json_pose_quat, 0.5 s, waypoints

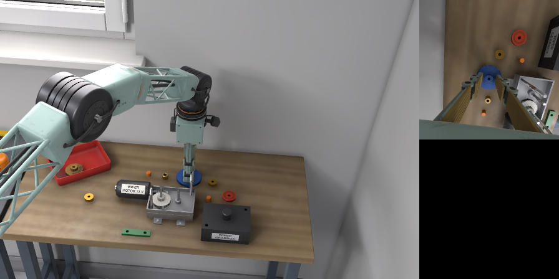R 943 -520 38, 0 0 -100, -100 0 0, 42. Camera -290 -601 1237, 76 1 -65, 6 -100 5
{"arm": {"position": [0.943, -0.520, 0.038], "rotation": [0.001, -0.708, 0.706, 0.001], "gripper": 0.042}}

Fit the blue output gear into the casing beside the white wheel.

{"arm": {"position": [0.944, -0.520, 0.035], "rotation": [0.001, -0.708, 0.706, 0.000], "gripper": 0.002}}
